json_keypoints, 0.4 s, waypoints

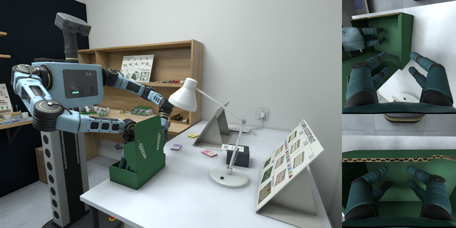R 470 -38 762, 0 0 -100, -3 100 0, 40, tips 19 -31 130, 19 25 130, -19 29 130, -19 -25 130. L 502 133 856, 7 -53 -84, 1 85 -53, 44, tips 19 30 131, 19 -30 131, -19 -27 131, -19 30 131. Base. Camera 1018 -640 1212, -48 85 -21, 87 49 1
{"right": {"points": [469.7, -37.8, 881.6, 470.7, -68.1, 761.7, 468.9, -8.5, 761.5], "thumb": [18.8, -30.8, 130.4], "index": [18.6, 25.0, 129.9], "middle": [-18.6, 28.5, 130.1], "ring": [-18.6, -24.9, 130.1]}, "left": {"points": [493.2, 197.4, 957.2, 502.5, 160.4, 839.0, 501.6, 106.3, 873.1], "thumb": [18.5, 30.1, 131.2], "index": [18.6, -30.1, 131.0], "middle": [-18.6, -27.3, 130.6], "ring": [-18.6, 30.3, 131.1]}, "base": [0.0, 0.0, 0.000]}

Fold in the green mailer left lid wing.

{"right": {"points": [469.0, -40.3, 869.3, 469.6, -69.9, 749.1, 468.1, -9.4, 749.4], "thumb": [18.8, -28.8, 131.0], "index": [18.6, 28.2, 130.7], "middle": [-18.6, 29.4, 131.0], "ring": [-18.6, -27.9, 130.7]}, "left": {"points": [501.2, 157.4, 962.2, 520.0, 133.5, 841.8, 516.8, 75.9, 869.8], "thumb": [18.5, 30.0, 131.2], "index": [18.6, -29.8, 131.0], "middle": [-18.6, -38.4, 131.6]}, "base": [0.6, 0.5, -0.001]}
